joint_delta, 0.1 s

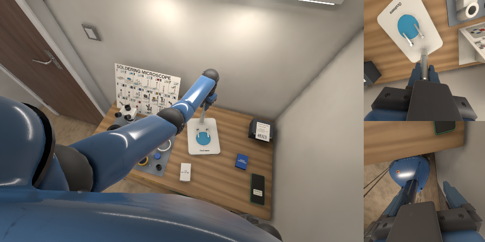R joints 8 -53 136 0 -80 -8, 136 -222 147, 5 0 -100, 0 -100 0, 94. L joints -15 45 42 0 -87 170, 659 64 187, 0 0 -100, 43 90 0, 22. Torso joints 831. Base. Camera 95 20 941, 49 15 -86, 30 -95 0

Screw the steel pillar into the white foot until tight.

L500501498500502380490 B500500500
